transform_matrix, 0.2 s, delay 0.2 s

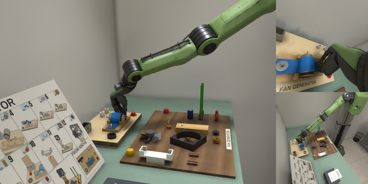R 385 -688 57, -15 1 -99, -11 -99 0, 13, tips 10 32 123, 19 62 125, 0 58 124, -10 41 58. Base. Camera 1095 57 428, -71 -65 -27, -67 75 -3
matrix: 0.982 -0.110 -0.153 0.385 -0.109 -0.994 0.014 -0.688 -0.154 0.003 -0.988 0.057; gripper: 0.013; thumb: 0.010 0.032 0.123; index: 0.019 0.062 0.125; middle: 0.000 0.058 0.124; ring: -0.010 0.041 0.058
base: 0.000 0.000 0.000

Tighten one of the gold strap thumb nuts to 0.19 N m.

matrix: 0.962 -0.259 -0.085 0.381 -0.259 -0.966 0.019 -0.687 -0.086 0.004 -0.996 0.059; gripper: 0.000; thumb: 0.022 0.079 0.093; index: 0.019 0.033 0.111; middle: 0.005 0.040 0.114; ring: -0.010 0.043 0.056
base: 0.000 0.000 -0.001
